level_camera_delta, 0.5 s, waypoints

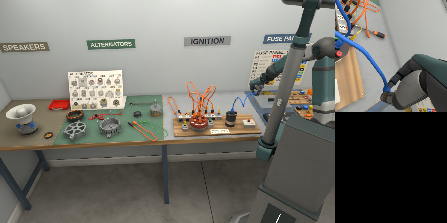R 565 789 1290, 24 97 8, -54 6 84, 2, tips 15 34 124, 16 58 125, 6 45 63. Base. Camera 1895, -1 58 81, 100 2 0

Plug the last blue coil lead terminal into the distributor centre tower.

R467492461502548544498t506532486i506471484m500500500 B500500500
